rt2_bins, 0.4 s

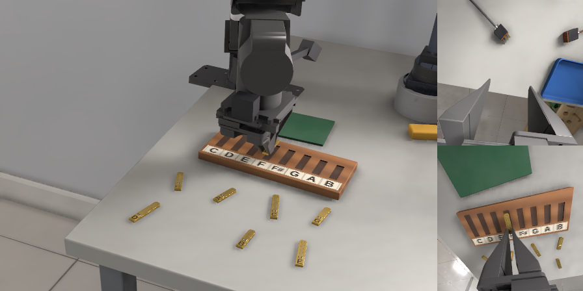R 286 -164 33, 0 0 -100, 1 100 0, 8. L 398 295 106, -4 -1 -100, -9 100 -1, 75. Camera 983 98 481, -77 -37 -52, -45 89 3

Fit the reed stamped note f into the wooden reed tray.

0 129 128 124 129 124 131 244 128 128 128 128 128 128 0
